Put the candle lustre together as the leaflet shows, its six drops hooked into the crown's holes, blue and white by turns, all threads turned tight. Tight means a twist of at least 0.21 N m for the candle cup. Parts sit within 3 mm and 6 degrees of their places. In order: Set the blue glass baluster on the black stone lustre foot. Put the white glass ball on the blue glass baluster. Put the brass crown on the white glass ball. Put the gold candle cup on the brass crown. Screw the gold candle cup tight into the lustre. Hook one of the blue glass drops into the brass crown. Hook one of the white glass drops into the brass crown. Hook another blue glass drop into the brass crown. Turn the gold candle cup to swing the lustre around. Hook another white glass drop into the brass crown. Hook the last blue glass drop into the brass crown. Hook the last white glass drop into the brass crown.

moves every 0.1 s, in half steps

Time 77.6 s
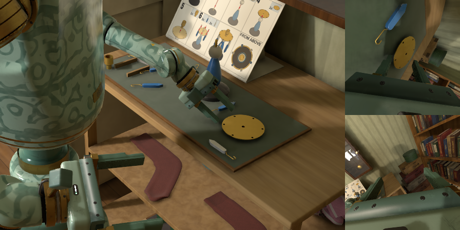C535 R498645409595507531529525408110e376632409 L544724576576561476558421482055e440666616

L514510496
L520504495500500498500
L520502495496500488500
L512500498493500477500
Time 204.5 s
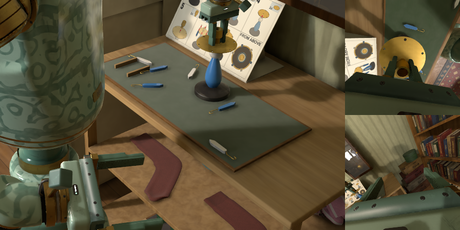C535 R498645409595507531529525408110e376632409 L537689621500600499420500440029e491582642

hold
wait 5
L500500500500500500515
hold
hold
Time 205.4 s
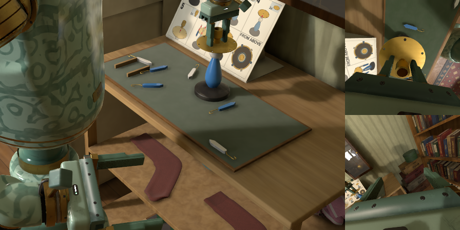C535 R498645409595507531529525408110e376632409 L537689621500600499420500440044e491582642

hold
L500500500500500500460
L500500500500500500460
L500500500500500500460
L500500500500500500490
L500500500500500500490
L500500500500500500490
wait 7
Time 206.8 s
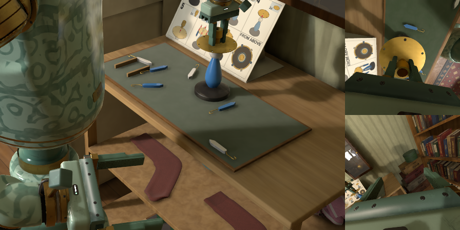C535 R498645409595507531529525408110e376632409 L537689621500600499420500440029e491582642

L500500500500500500515
hold
hold
hold
L498500500500500500460
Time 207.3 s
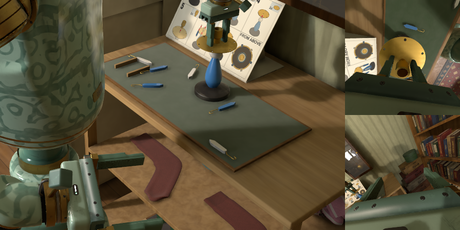C535 R498645409595507531529525408110e376632409 L537689621500600499420500440044e491582642

L498500500500500500460
L500500500500500500460
L500500500500500500490
L500500500500500500490
L500500500500500500490
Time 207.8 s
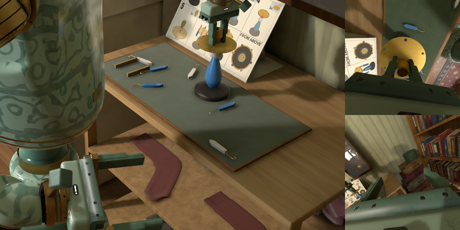C535 R498645409595507531529525408110e376632409 L537689621500600499420500440029e491582642

hold
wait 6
L500500500500500500515
hold
hold
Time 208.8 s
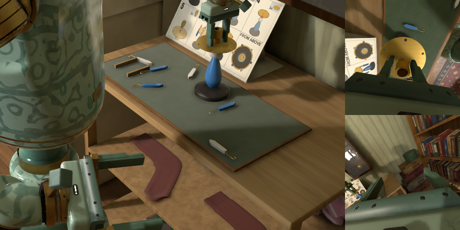C535 R498645409595507531529525408110e376632409 L537689621500600499420500440044e491582642

hold
L498500500500500500460
L498500500500500500460
L500500500500500500464
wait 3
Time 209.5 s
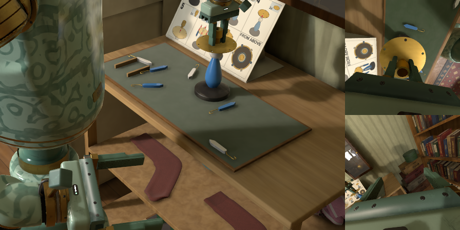C535 R498645409595507531529525408110e376632409 L537689621500600499420500440029e491581642

hold
hold
hold
L500500500500500500515
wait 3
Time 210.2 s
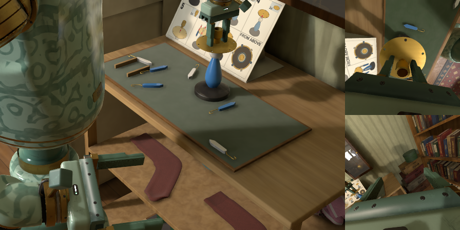C535 R498645409595507531529525408110e376632409 L537689621500600499420500440044e492581642

L500500500500500500460
L498500500500500500460
L498500500500500500460
L500500500500500500490
L500500500500500500490
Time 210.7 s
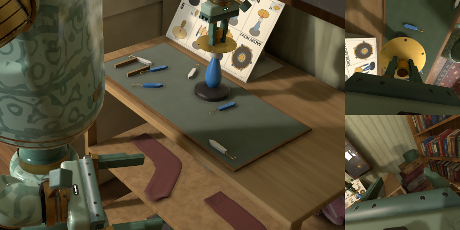C535 R498645409595507531529525408110e376632409 L537689621500600499420500440029e492581642

L500500500500500500490
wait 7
L498500500500500500515
hold
hold
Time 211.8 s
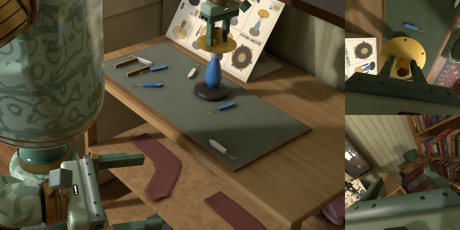C535 R498645409595507531529525408110e376632409 L537689621500600499420500440044e491581642

L500500500
L500500500500500500460
L500500500500500500460
L500500500500500500470
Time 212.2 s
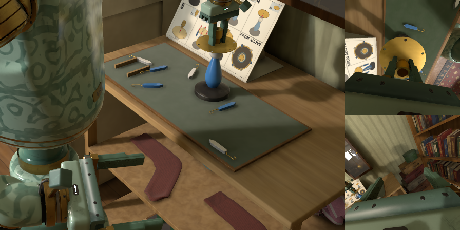C535 R498645409595507531529525408110e376632409 L537689621500600499420500440029e492581642

hold
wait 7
L500500500500500500515
hold
hold
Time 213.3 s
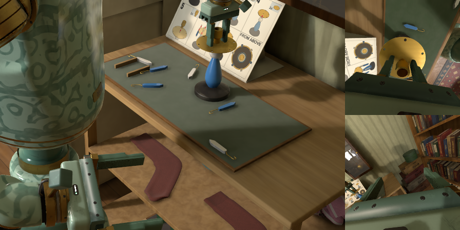C535 R498645409595507531529525408110e376632409 L537689621500600499420500440044e492581642

hold
L500500500500500500460
L500500500500500500460
L500500500500500500464
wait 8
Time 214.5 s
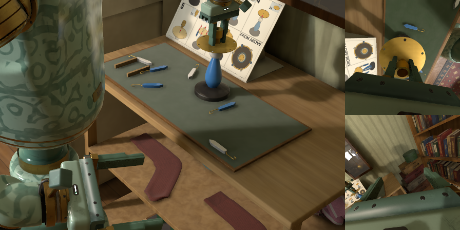C535 R498645409595507531529525408110e376632409 L537689621500600499420500440029e492581642

L498500500500500500515
hold
hold
hold
